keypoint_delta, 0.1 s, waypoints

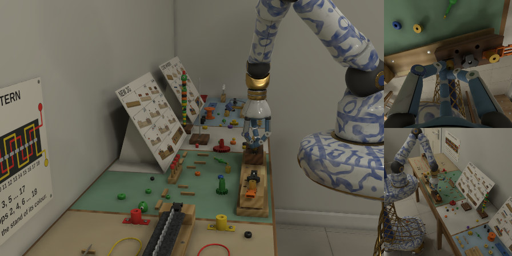R 203 418 1279, 0 100 -1, 80 0 60, 7, tips 0 -12 146, -9 8 137, -8 -6 141. Base. Camera 503, 0 27 96, 100 1 0

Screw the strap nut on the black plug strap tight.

R499501504504500509495499497t500503498i517497508m498512504 B500500500
